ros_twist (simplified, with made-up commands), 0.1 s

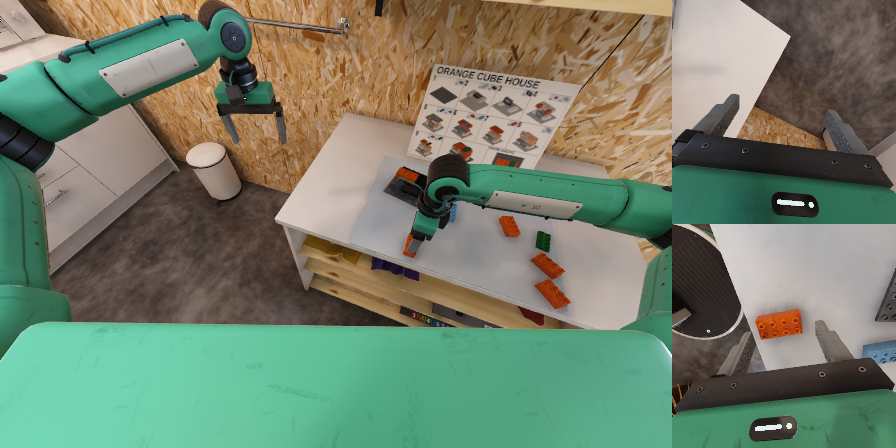R 446 -209 61, 1 0 -100, 92 -38 1, 78. L 620 199 235, 0 0 -100, 0 100 0, 110. Base. Camera 127 1 574, 57 1 -82, 1 -100 0

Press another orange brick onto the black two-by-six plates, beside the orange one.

right_twist: {linear: {x: -0.008, y: -0.001, z: -0.008}, angular: {x: 0.00, y: -0.02, z: 0.03}}
right_gripper: {position: 0.078}
left_twist: {linear: {x: 0.000, y: 0.000, z: 0.000}, angular: {x: 0.00, y: 0.00, z: 0.00}}
left_gripper: {position: 0.110}
cmd_vel: {linear: {x: 0.000, y: 0.000}, angular: {z: 0.00}}
